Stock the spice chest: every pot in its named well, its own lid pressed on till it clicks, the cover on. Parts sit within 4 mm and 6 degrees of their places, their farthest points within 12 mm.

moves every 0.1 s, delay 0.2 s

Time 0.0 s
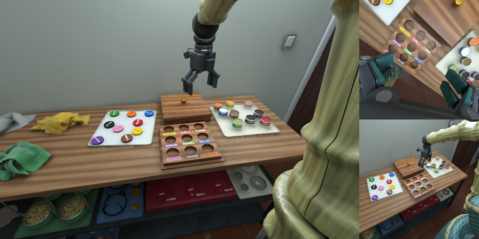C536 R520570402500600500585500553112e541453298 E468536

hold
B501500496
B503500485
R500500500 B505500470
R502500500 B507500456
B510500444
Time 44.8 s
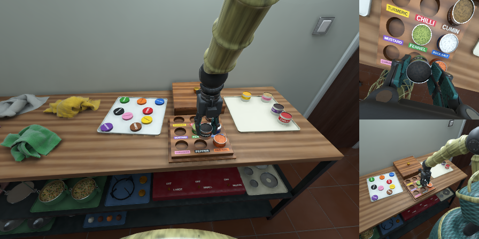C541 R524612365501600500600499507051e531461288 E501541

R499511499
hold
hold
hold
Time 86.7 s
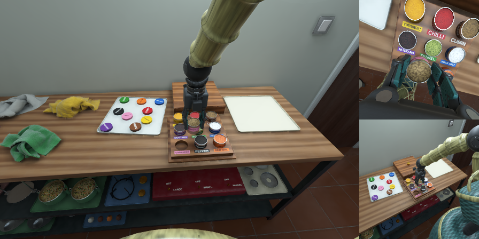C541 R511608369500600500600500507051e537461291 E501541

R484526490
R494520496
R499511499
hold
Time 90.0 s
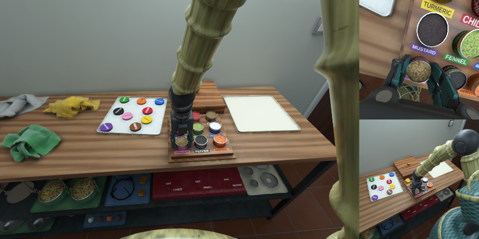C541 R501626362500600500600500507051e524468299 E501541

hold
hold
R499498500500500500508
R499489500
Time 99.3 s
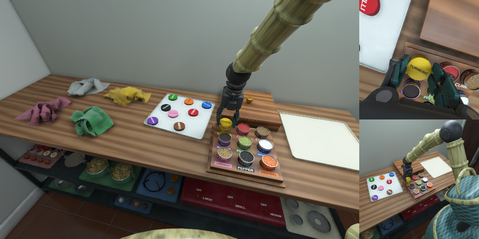C541 R553620387500600500597500476056e561471309 E501541

R499505500
R500505499
R500504499
hold
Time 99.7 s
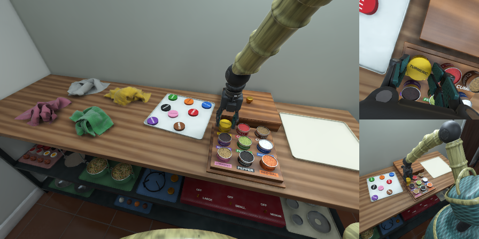C541 R552622387500600500597500476056e561472310 E501541

hold
R500505500
R500508500
R500511500
R500513500
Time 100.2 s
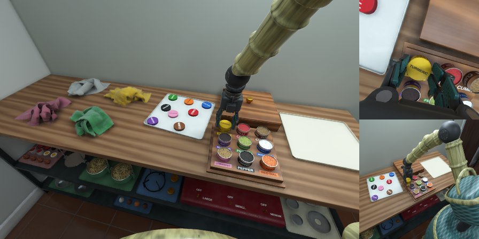C541 R553623387500600500597500476056e561472311 E501541

hold
R500510499
hold
hold
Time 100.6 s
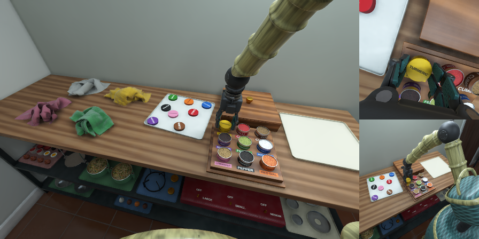C541 R553624388500600500597500476057e561473312 E501541

R500504499
R500500499500500500512
hold
hold
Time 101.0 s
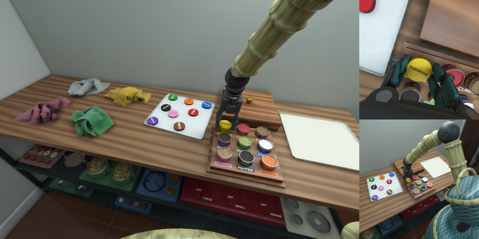C541 R553624387500600500597500476056e561473312 E501541

R499499500
R499497501
R498489501
R495481500
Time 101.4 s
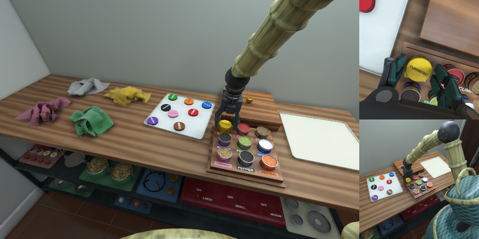C541 R553624387500600500597500476068e560472311 E501541

R482476502500500500503
R467478505500501500500
R456490508
R450503508500501500500e472507508
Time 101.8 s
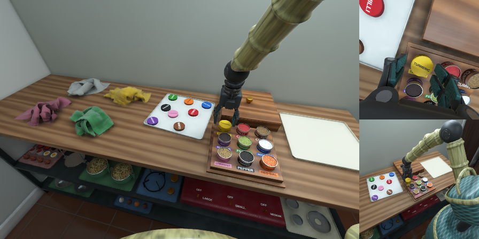C541 R549617388500600500597500476070e558469307 E501541

R449509509500502500500e470510511
R449510509e467511511
R448511509500501501500
R449513508500501501500
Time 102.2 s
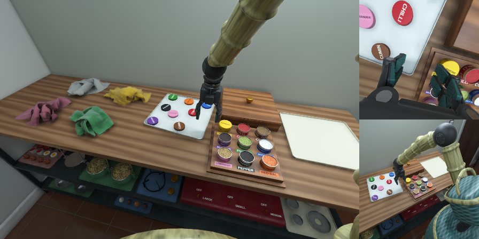C541 R528616391501600500597499474071e545471309 E501541

R454517508
R460520506501501500500
R473520504
R487517502500501501500
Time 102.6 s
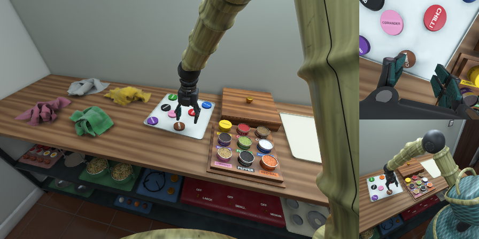C541 R506622395500600500596500473071e530478314 E501541

R497509501
hold
hold
hold
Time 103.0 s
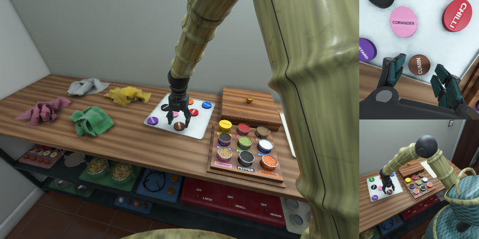C541 R498629396500600500596500471071e524483318 E501541

hold
hold
hold
R501500500
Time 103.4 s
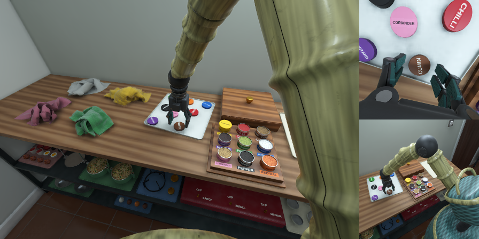C541 R498629396500600500596500471071e524482318 E501541

hold
hold
R500500499
hold
R500502500
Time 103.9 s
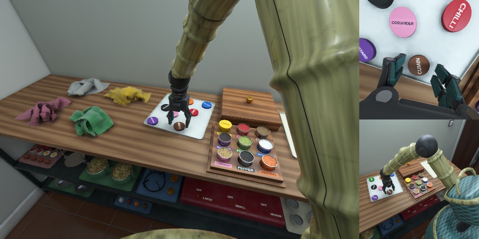C541 R499629396500600500596500471071e525482318 E501541

R500507500
R499510500
R499509500
R500506500
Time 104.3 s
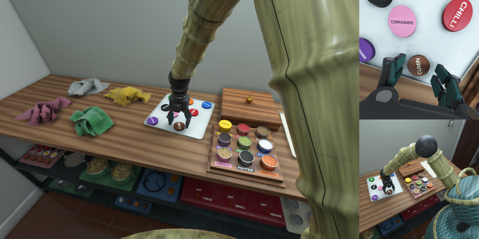C541 R499630396500600500596500471071e524483319 E501541

R500505499
R500504499500500500475
R500502500
hold
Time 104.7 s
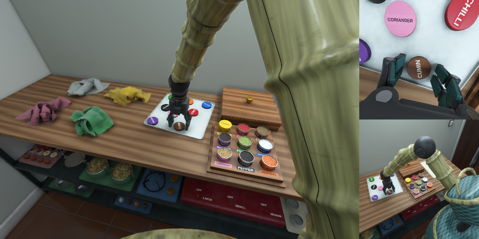C541 R499634396500600500596500471071e524485321 E501541

R500501500
hold
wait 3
R501491500
R504481499
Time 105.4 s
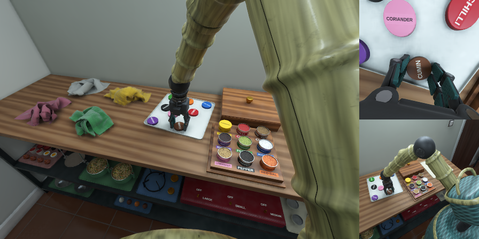C541 R499634396500600500596500471055e524485321 E501541

R513471497
R523466495500499500500
R535471492
R544479491
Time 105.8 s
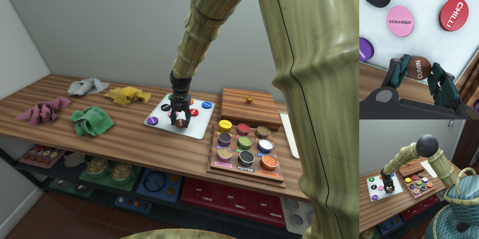C541 R501627396500600500596500471055e526481317 E501541

R548488491
R549493490500499499500
R550495490
R549496490499499500500
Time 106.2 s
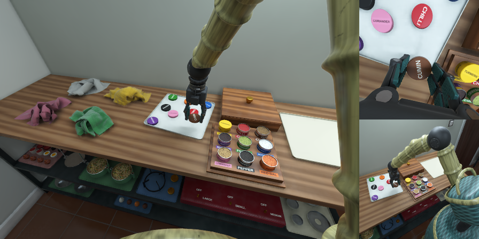C541 R519617392499600500596501472055e539472310 E501541

R550496490
R550497490500499499500
R549497490
R549496490
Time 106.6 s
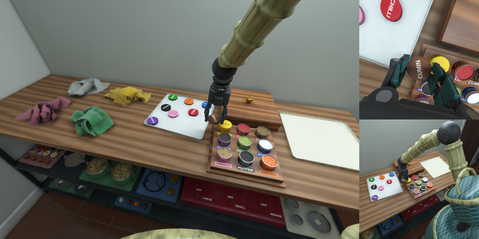C541 R542615388499600500596501474055e554469306 E501541

R550496490500499500500e536497489
R550497490e536498489
R550498490e532499490
R548500490e529500491
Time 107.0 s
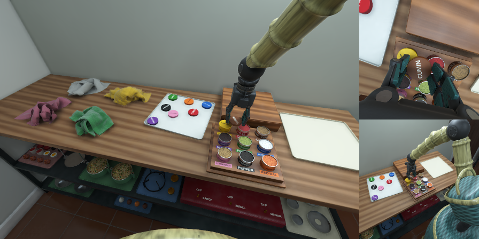C541 R564614383499600500597501475055e569467302 E501541

R545505491500499499500e527503495
R540510492e523506499
R526513495e515507503
R512513497
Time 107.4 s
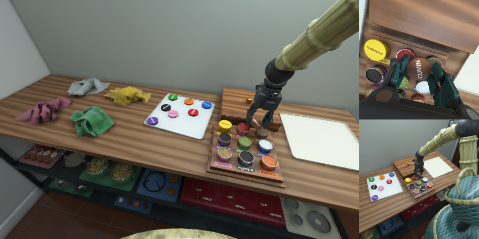C541 R585614379499600501597501476055e584467298 E501541

R503508499
hold
hold
hold
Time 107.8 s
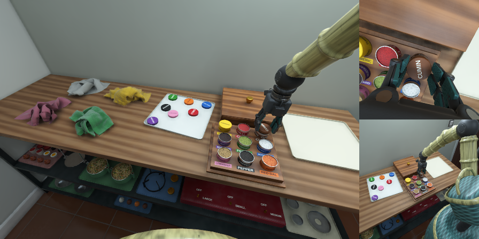C541 R593619377500600500597500476055e589469299 E501541

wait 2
R499500500
hold
R499499500
R499499500
hold
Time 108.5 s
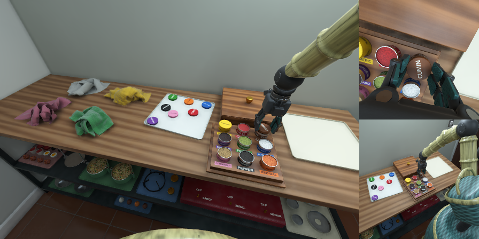C541 R593619377500600500597500476055e588469299 E501541

R500501500
R500502500
R500503500
R500504500
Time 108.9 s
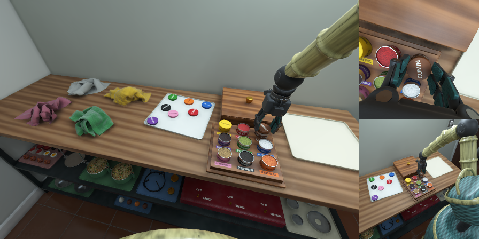C541 R593619377500600500597500476055e588469299 E501541

R500505500
R500505500
R500505500
R499507500
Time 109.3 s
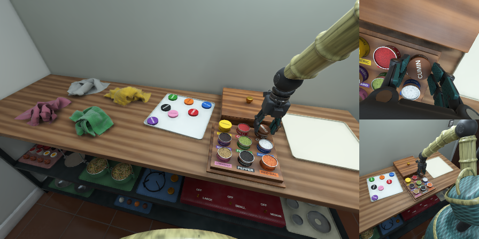C541 R593621377500600500597500476055e588470300 E501541

R500506500
R500500500
hold
hold
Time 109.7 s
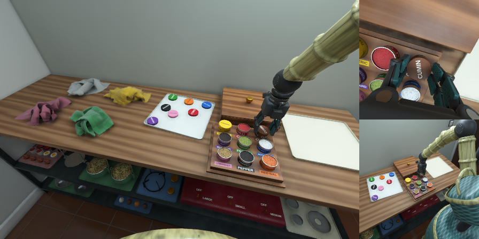C541 R593623378500600501597500476055e588471302 E501541

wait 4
R499504500
R499507500
R499510500
R500513500
R500514500
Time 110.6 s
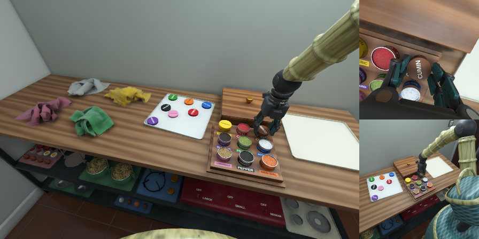C541 R593623378500600501597500476055e588471302 E501541

hold
hold
hold
R500504500
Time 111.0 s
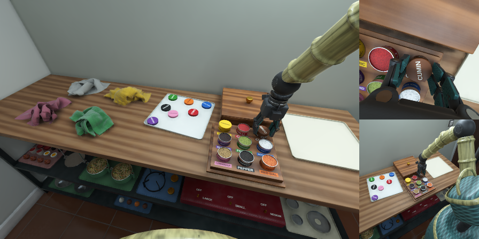C541 R593624378500600501597500476056e588472303 E501541

R500501500499500500512
R499500500
hold
hold
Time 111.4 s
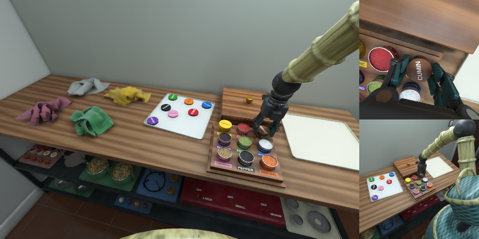C541 R593624377500600500597500476056e588472303 E501541

R500497500
R500489500
R498479501500500500504
R490469505
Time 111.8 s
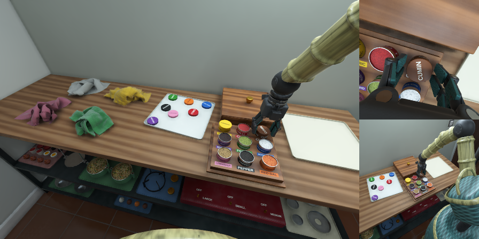C541 R593624377500600500597500476067e588472303 E501541

R480466511
R468478520
R459495526
R454506529
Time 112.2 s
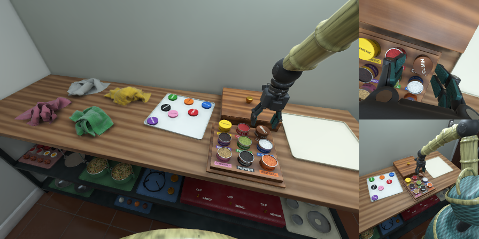C541 R588612380500600500597500476071e584467297 E501541

R454508529
R454507528
R454508528
R454509529e476515523
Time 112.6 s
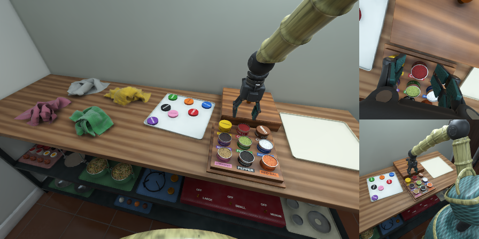C541 R569612392500600499597499476071e571470306 E501541

R454509529
R455508528
R454508528
R454509528
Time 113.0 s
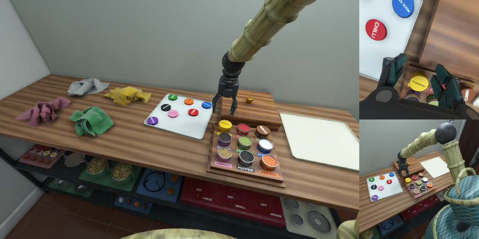C541 R549616405500600499597499476071e559477317 E501541

R456511528
R459515526
R465519522
R476519515
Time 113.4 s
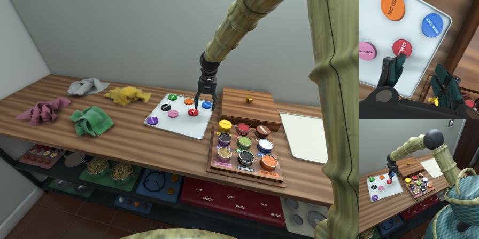C541 R529620417500600499597500476071e546485326 E501541

R488517507
R497509502
hold
R500500500501500500500
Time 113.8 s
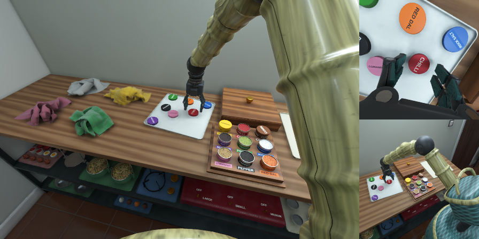C541 R518628424500600499597500476071e539494333 E501541

hold
hold
hold
hold
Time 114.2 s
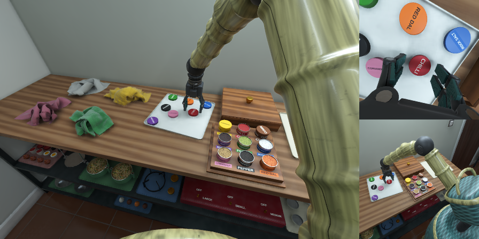C541 R518629424500600500597500476071e538494333 E501541

R501499499
hold
R501500499
hold
hold
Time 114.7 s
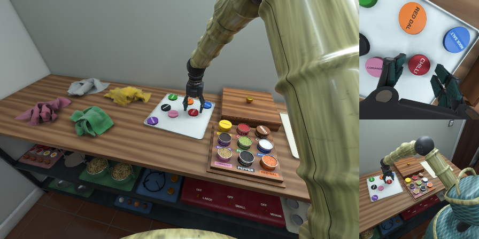C541 R518629424500600500597500476071e539494333 E501541

hold
R500504500
R500508501
R500509501
R499508500
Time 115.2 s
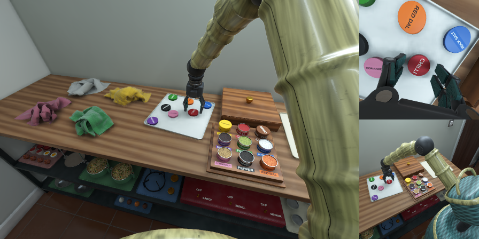C541 R518630424500600500597500476071e539494333 E501541

R499506499
R500504500500500500475
R500502500
R500501500
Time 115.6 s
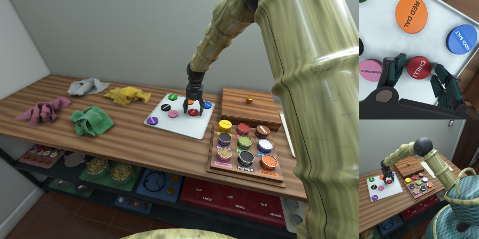C541 R518634424500600500597500476071e538496335 E501541

hold
hold
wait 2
R502490498
R505480495
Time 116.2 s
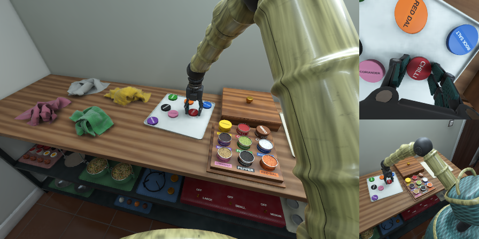C541 R518634424500600500597500476056e538497335 E501541

R515472488
R526471480
R535475474
R540481470
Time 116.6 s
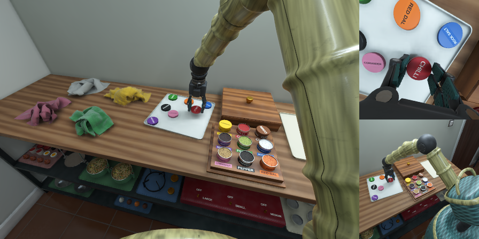C541 R523625420500600500597500476056e541491331 E501541

R542487468
R542491468
R542492468e530482478
R543492468
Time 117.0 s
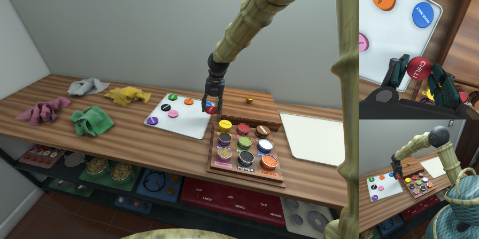C541 R540617407500600501597500476056e552479320 E501541

R543493468
R542495468
R539500469
R536505472
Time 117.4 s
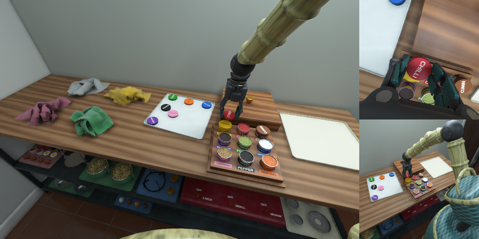C541 R559614393500600501597500476056e565471309 E501541

R525510482
R512512491
R504509497
R500503500
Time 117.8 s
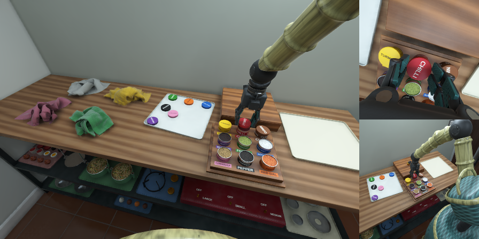C541 R572617383500600500597500476056e574468303 E501541

hold
hold
hold
hold
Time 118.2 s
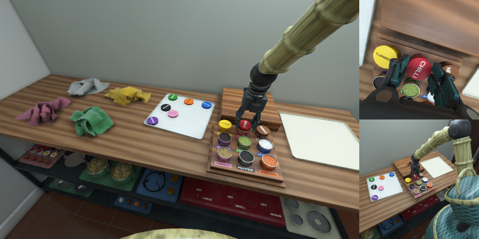C541 R573619382500600500597500476056e574469304 E501541

hold
R499500500
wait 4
R499502500
R499504500
R499505500
R500505500
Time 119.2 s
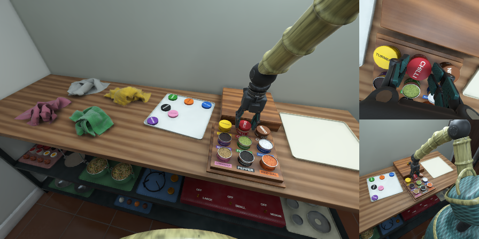C541 R573619383500600500597500476056e574469305 E501541

R500505499
R500505499
R499506500
R500504500
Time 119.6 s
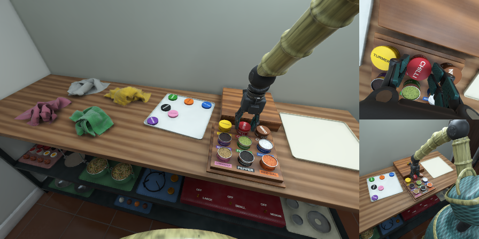C541 R573621383500600500597500476056e574470306 E501541

R500500500
hold
hold
hold
hold
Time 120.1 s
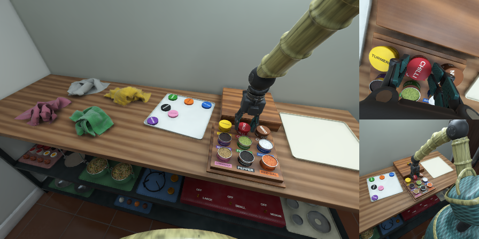C541 R573622382500600500597500476056e574471307 E501541

hold
R499503500
R499505500
R499508500
R500511500
hold
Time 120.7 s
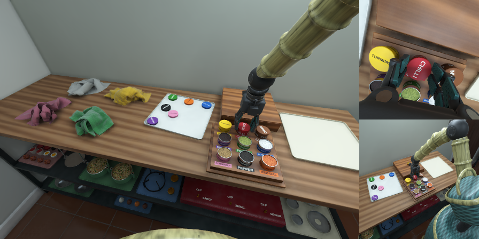C541 R573623383500600500597500476056e574471307 E501541

hold
hold
R499504500
R499500500500500500512
hold
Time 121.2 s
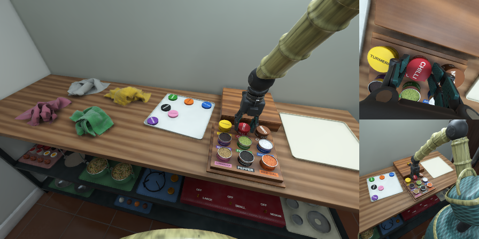C541 R573623383500600500597500476056e574471308 E501541

hold
R500499500
R500497500
R499489500
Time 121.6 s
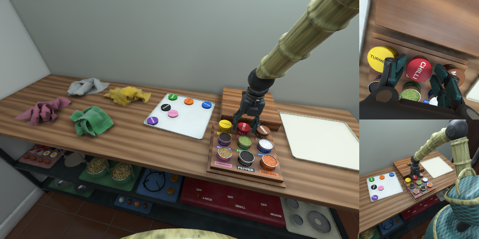C541 R573623383500600500597500476068e574471307 E501541

R496482501500499500500
R482481508500496500503
R467486515500494500500
R458494520500492500500
